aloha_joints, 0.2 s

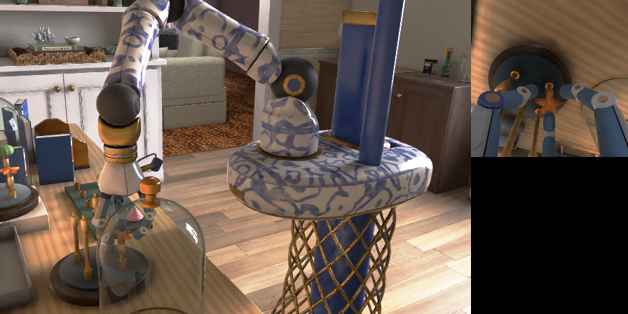R joints -143 -57 -120 110 -63 54 -27, 493 60 107, 0 0 -100, 11 99 0, 41, tips 0 -26 146, 21 13 146, -30 17 146. Torso joints 586. Base. Camera 731 856 547, -49 -81 -33, -86 51 4
[-2.502, -0.997, -2.090, 1.927, -1.107, 0.947, -0.476, 0.29, 0.000, -0.026, 0.146, 0.021, 0.013, 0.146, -0.030, 0.017, 0.146, 0.586, 0.000, 0.000, 0.000]

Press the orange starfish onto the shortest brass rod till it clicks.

[-2.495, -0.988, -2.078, 1.928, -1.096, 0.957, -0.482, 0.29, 0.000, -0.027, 0.146, 0.022, 0.013, 0.146, -0.027, 0.015, 0.146, 0.586, 0.000, 0.000, 0.000]
